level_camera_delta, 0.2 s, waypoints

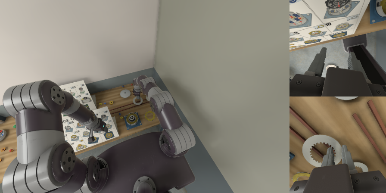R -62 852 587, -1 100 1, 17 -1 99, 22. L -292 709 208, 0 100 0, 100 0 -8, 54. Base. Camera 1755, 0 82 57, 100 0 0

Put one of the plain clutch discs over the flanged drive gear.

R493472468499500500489 L500500499500500500500 B500500500
